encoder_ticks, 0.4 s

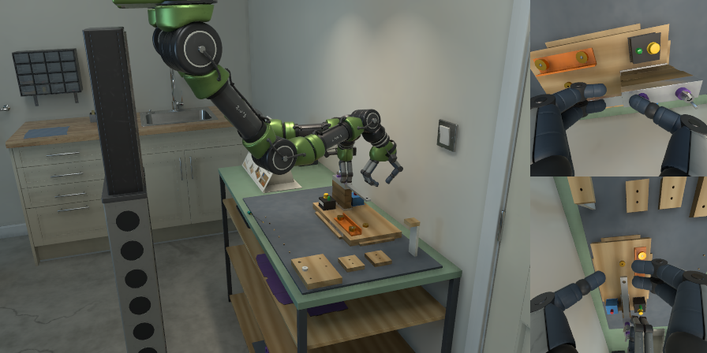R joints -16 31 73 -11 -65 -163, 699 -65 225, 0 0 -100, -100 0 0, 32, tips 0 -25 129, 12 24 130, -12 24 130. L joints -12 34 58 -40 -89 -93, 672 163 163, 0 0 -100, 26 97 0, 28, tips 0 22 128, 12 -23 130, -12 -23 130. Torso joints 804. Base. Camera -46 -1343 778, 24 91 -34, 96 -27 -3
1865,2401,2877,1920,1305,194,32,0,-25,129,12,24,130,-12,24,130,1906,2432,2706,1590,1031,992,28,0,22,128,12,-23,130,-12,-23,130,804,0,0,2048

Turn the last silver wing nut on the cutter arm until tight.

1865,2402,2875,1920,1306,195,32,0,-25,129,12,24,131,-12,24,130,1932,2431,2704,1594,1049,974,33,0,27,131,12,-23,130,-12,-24,130,804,0,0,2048
